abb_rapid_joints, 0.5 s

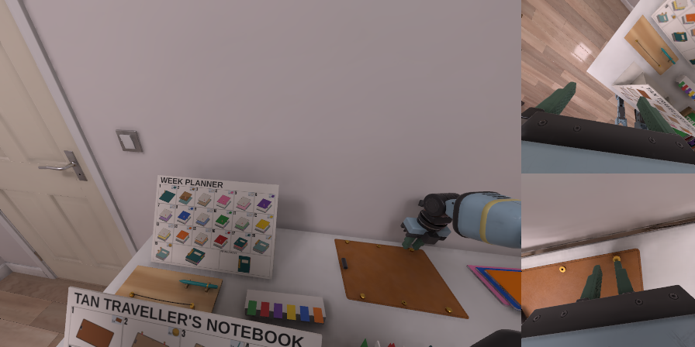R joints 96 74 -100 60 98 -59 10, 457 -681 37, 13 -5 -99, -43 -90 -1, 24. L joints -4 134 33 100 129 -83 30, 451 344 376, 0 0 -100, 0 -100 0, 110. Torso joints 454. Base. Camera 171 -28 596, 83 -27 -49, -31 -95 0
T_ROB_R: MoveAbsJ [96.3,74.0,-99.9,59.7,97.8,-59.4,10.4], vmax, fine, tool0;
T_ROB_R: g_MoveTo 23.6;
T_ROB_L: MoveAbsJ [-4.2,134.1,32.8,100.5,128.6,-83.1,30.3], vmax, fine, tool0;
T_ROB_L: g_MoveTo 110.0;
Set_torso [454.3];
Set_base [0.0,0.0,0.0];

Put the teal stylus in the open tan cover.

T_ROB_R: MoveAbsJ [102.1,76.8,-102.0,85.9,86.0,-63.8,24.6], vmax, fine, tool0;
T_ROB_L: MoveAbsJ [-4.4,134.1,32.7,100.5,128.5,-83.0,30.3], vmax, fine, tool0;
Set_torso [455.1];
Set_base [0.1,0.1,0.0];
